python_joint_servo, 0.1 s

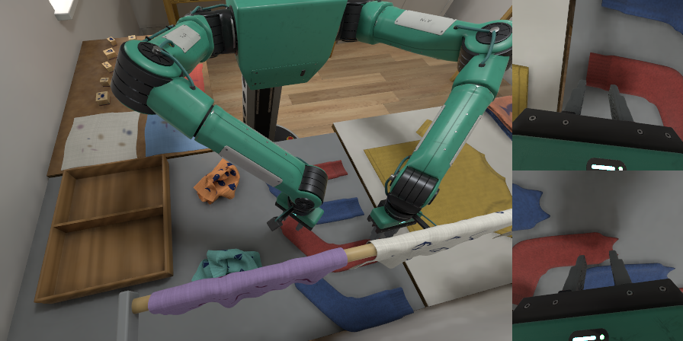R joints 112 21 -127 90 -68 63 -70, 628 -109 66, 0 -1 -100, -80 -61 0, 36. L joints 107 20 -124 80 -81 57 -123, 725 123 61, 24 0 -97, 0 -100 0, 36. Torso joints 532. Base. Camera 826 -283 719, -50 15 -85, 24 97 3
right.servo_j([1.950, 0.362, -2.221, 1.578, -1.186, 1.093, -1.216])
right.gripper.move(0.036)
left.servo_j([1.862, 0.356, -2.173, 1.402, -1.415, 0.999, -2.152])
left.gripper.move(0.036)
torso.move(0.532)
base.move(0.000, 0.000, 0.000)

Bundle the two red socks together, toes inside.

right.servo_j([1.921, 0.305, -2.239, 1.519, -1.175, 1.060, -1.161])
left.servo_j([1.829, 0.338, -2.177, 1.353, -1.433, 0.971, -2.166])
torso.move(0.533)
